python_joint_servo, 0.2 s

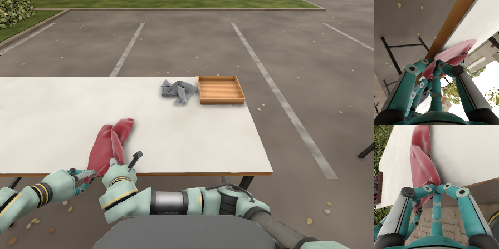R joints 41 -11 -83 99 26 -105 -92, 429 240 852, 71 38 -59, -46 -38 -80, 2, tips 0 -9 144, 7 4 144, -8 6 145. L joints -23 72 -7 131 -164 41 101, 413 342 843, 72 -26 -64, 50 83 24, 0, tips 0 4 148, 9 -8 149, -6 -4 148. Torso joints 360. Base. Head 0 45. Camera 105 4 1397, 71 0 -71, 0 -100 0
right.servo_j([0.716, -0.183, -1.441, 1.736, 0.451, -1.825, -1.601])
right.gripper.move(0.002)
right.move_thumb(0.000, -0.009, 0.144)
right.move_index(0.007, 0.004, 0.144)
right.move_middle(-0.008, 0.006, 0.145)
left.servo_j([-0.397, 1.249, -0.127, 2.291, -2.870, 0.719, 1.768])
left.gripper.move(0.000)
left.move_thumb(0.000, 0.004, 0.148)
left.move_index(0.009, -0.008, 0.149)
left.move_middle(-0.006, -0.004, 0.148)
torso.move(0.360)
base.move(0.000, 0.000, 0.000)
head.move(0.002, 0.784)

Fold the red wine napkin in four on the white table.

right.servo_j([0.715, -0.183, -1.442, 1.735, 0.449, -1.824, -1.601])
right.gripper.move(0.000)
right.move_thumb(0.000, 0.000, 0.139)
right.move_index(-0.005, -0.003, 0.136)
right.move_middle(0.006, -0.003, 0.135)
left.servo_j([-0.411, 1.241, -0.116, 2.292, -2.872, 0.721, 1.759])
left.gripper.move(0.012)
left.move_thumb(0.000, -0.013, 0.138)
left.move_index(-0.012, 0.007, 0.134)
left.move_middle(0.013, 0.007, 0.134)
head.move(0.003, 0.784)
